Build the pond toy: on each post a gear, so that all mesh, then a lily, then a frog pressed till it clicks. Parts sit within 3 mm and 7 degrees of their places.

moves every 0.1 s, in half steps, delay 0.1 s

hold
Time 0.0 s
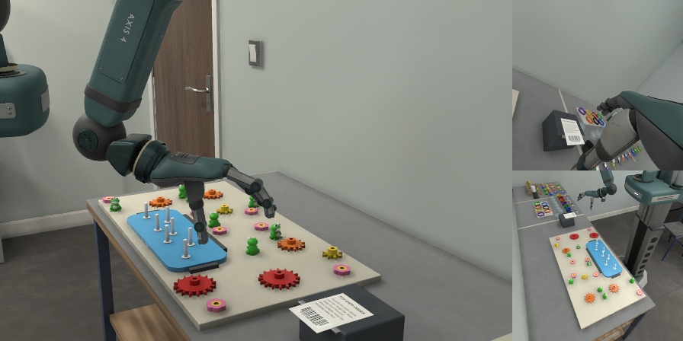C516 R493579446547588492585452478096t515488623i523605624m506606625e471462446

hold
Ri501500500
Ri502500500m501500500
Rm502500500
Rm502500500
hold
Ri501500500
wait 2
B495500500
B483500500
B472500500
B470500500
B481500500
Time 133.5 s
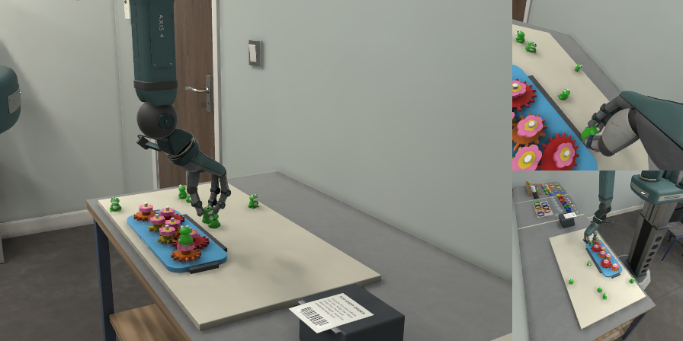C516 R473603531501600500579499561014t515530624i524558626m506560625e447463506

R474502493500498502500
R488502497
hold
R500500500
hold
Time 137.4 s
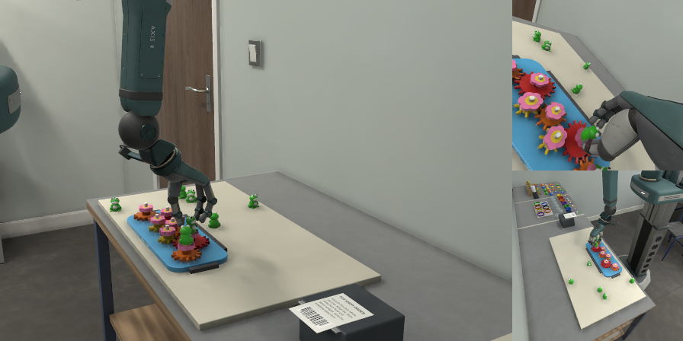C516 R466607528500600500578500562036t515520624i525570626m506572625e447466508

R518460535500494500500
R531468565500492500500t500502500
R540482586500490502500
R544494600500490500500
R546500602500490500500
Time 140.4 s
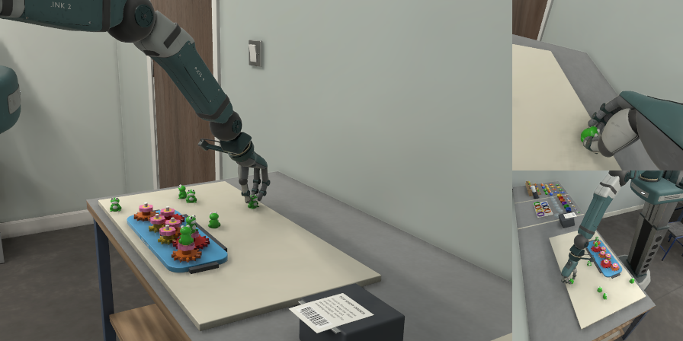C516 R498618597500600500565500576017t516528625i524559626m506561626e441505524

Rt500509497i499497498m500497498
Rt501511497
Rt501508498
Rt500506499
hold
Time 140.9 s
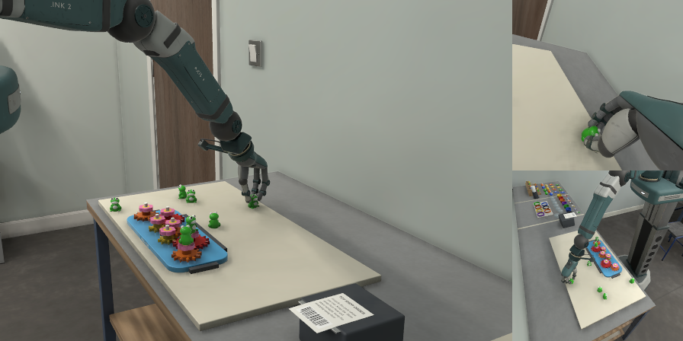C516 R498618597500600500565500576015t516529624i524558625m507561625e441505524

R498490498
R496470494
R485452479
R468444453
R453450432500502500500t501507498
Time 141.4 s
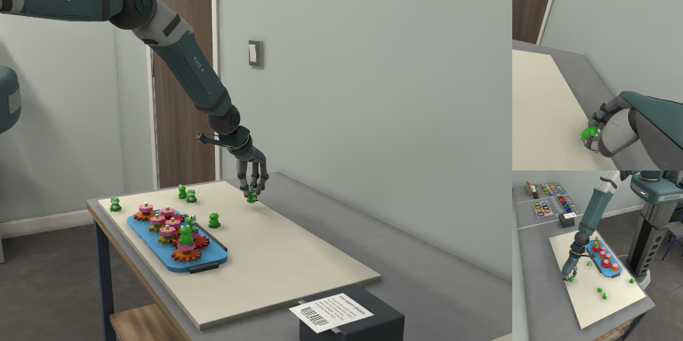C516 R497612595500600500565500576015t515529624i524558625m507561625e441496524

R444464418t501509498i499496499m499496499
R438478413498502502500t501510498
R436488411498502502500m500495498
R436494409498502502500
R436500407498504502500i499495498
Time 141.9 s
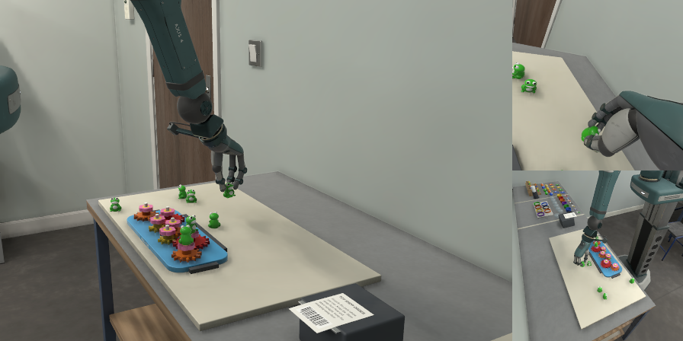C516 R482604574501600500566499575015t516530624i524558626m506561625e439472520

R436502407
R436502409500504500500
R436500411
R438502411498504500500
R442502416498504502500
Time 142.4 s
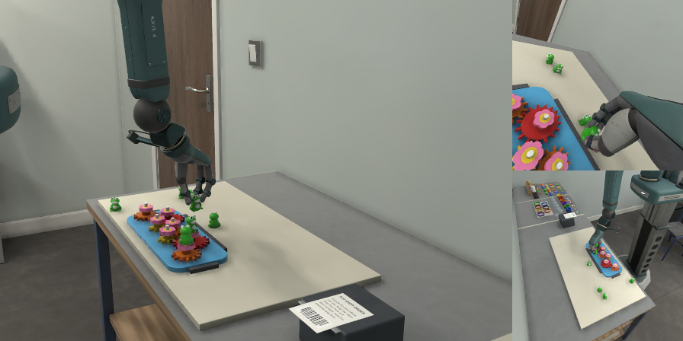C516 R464603549501600501569499573015t516529624i524557625m507561625e439464515

R451502430498504502500
R466502451
R483504473500502500500
R493502488
hold
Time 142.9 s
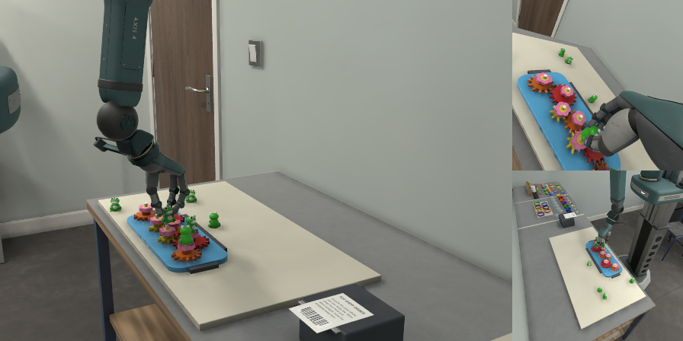C516 R453604532500600500571500571015t516529624i524557625m507561625e440463514

hold
R500500500
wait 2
R500504498
R500508496
R500512498
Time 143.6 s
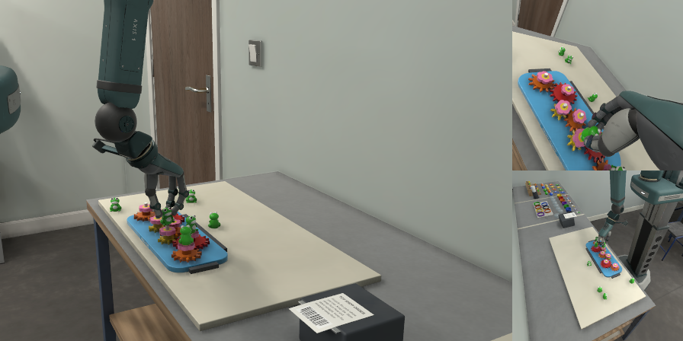C516 R453604532500600500571500571015t516529624i524557625m507561625e440464514

R500514500t501510497i499497499
hold
hold
R500500500
hold
hold
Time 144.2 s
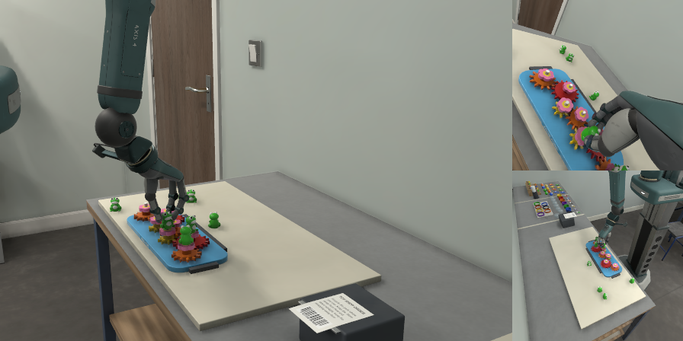C516 R453607532500600500571500571015t516530624i524558625m507561625e441466515

hold
R500514500t501513496i499494498m499494497
R500526500t501514496m499493497
R500526500t501514496i499493498m499492497
R498522498m500493498
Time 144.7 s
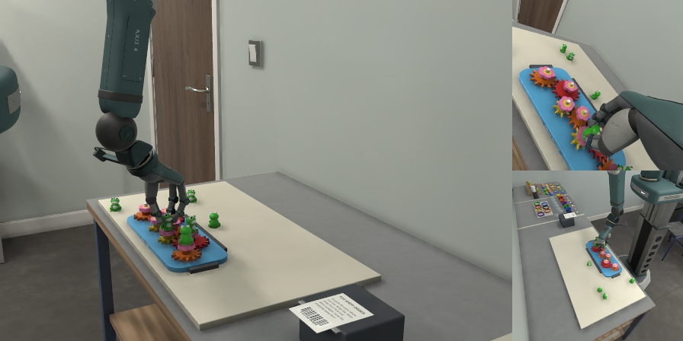C516 R453609532500600500571499571010t517533623i524556625m506560624e442469515

R498520496i499494499m500495499
hold
Ri498495498m500495499
hold
hold
R500506496
